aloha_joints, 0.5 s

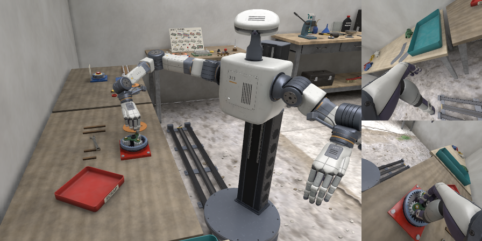R joints 105 77 -115 100 -55 60 116, 472 -350 91, -1 0 -100, 27 96 -1, 8, tips 15 30 125, 16 63 125, 6 44 74, -10 40 66, -21 39 60. L joints -16 64 46 122 72 -90 12, 409 473 188, 0 0 -100, -100 0 0, 96, tips 15 12 123, 21 -106 124, 4 -106 125, -13 -107 122, -28 -104 102. Torso joints 611. Base. Camera 1121 652 705, -62 -65 -44, -72 69 -1
[-0.272, 1.122, 0.795, 2.127, 1.256, -1.569, 0.214, 1.00, 0.015, 0.012, 0.123, 0.021, -0.106, 0.124, 0.004, -0.106, 0.125, -0.013, -0.107, 0.122, -0.028, -0.104, 0.102, 1.825, 1.349, -2.001, 1.746, -0.964, 1.045, 2.017, 0.08, 0.015, 0.030, 0.125, 0.016, 0.063, 0.125, 0.006, 0.044, 0.074, -0.010, 0.040, 0.066, -0.021, 0.039, 0.060, 0.611, 0.000, 0.000, 0.000]

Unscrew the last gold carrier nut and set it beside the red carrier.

[-0.272, 1.124, 0.793, 2.127, 1.255, -1.568, 0.216, 1.00, 0.015, 0.012, 0.123, 0.021, -0.106, 0.124, 0.004, -0.106, 0.125, -0.013, -0.107, 0.122, -0.028, -0.104, 0.102, 1.856, 1.502, -2.018, 2.024, -1.535, 0.773, 2.999, 0.08, 0.015, 0.030, 0.125, 0.016, 0.063, 0.125, 0.006, 0.044, 0.073, -0.010, 0.040, 0.066, -0.021, 0.039, 0.060, 0.611, 0.000, 0.000, 0.000]
